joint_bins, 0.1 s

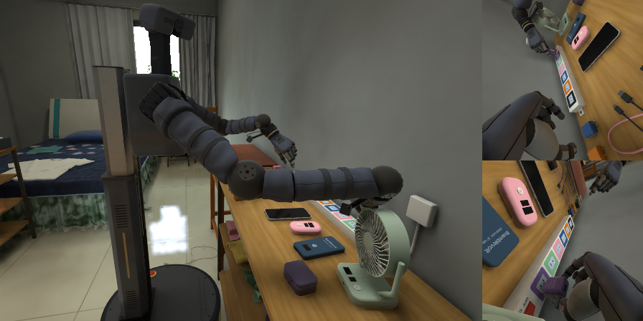R joints 48 42 -23 50 90 -77 -116, 660 -412 82, 53 2 -85, 0 100 2, 12, tips 15 32 123, 15 73 124, 7 45 62, -10 43 56, -22 42 51. L joints 58 29 -65 104 47 -61 -20, 575 16 137, 49 10 -87, -21 98 0, 27, tips 15 -17 125, 15 -76 125, 7 -43 74, -10 -40 66, -22 -39 59. Torso joints 677. Base. Camera 139 -950 442, 21 94 -28, 98 -21 3

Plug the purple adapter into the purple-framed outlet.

128 128 128 127 128 128 127 1 128 128 128 128 128 128 128 128 128 128 128 128 128 128 128 128 128 128 127 128 128 128 73 128 128 128 128 128 128 128 128 128 128 128 128 128 128 128 128 128 128 128
